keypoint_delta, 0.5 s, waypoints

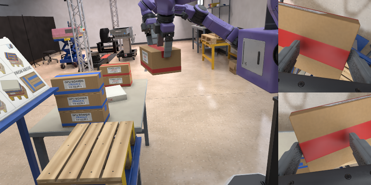R 60 131 1131, 7 94 -35, 18 -35 -92, 94. L 95 131 955, -8 94 34, 18 35 -92, 94. Base. Camera 565, -3 32 95, 100 9 0

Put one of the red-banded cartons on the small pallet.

R493501491504502489505492493 L491502505499500512500490508 B621503525
